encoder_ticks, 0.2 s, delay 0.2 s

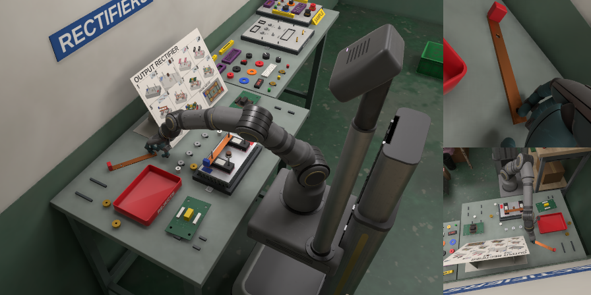R joints -40 39 -40 91 42 29 -24, 587 95 3, -8 -1 -100, 99 9 -8, 19, tips 13 18 91, 14 61 91, 5 36 62. Torso joints 421. Base. Camera -97 837 1032, 35 -62 -71, -87 -49 0
1598,2491,1593,3089,2528,2379,1774,19,13,18,91,14,61,91,5,36,62,421,0,0,2048

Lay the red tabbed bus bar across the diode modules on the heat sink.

1583,2476,1572,3081,2505,2410,1796,19,13,18,91,13,62,92,5,36,62,421,0,0,2048
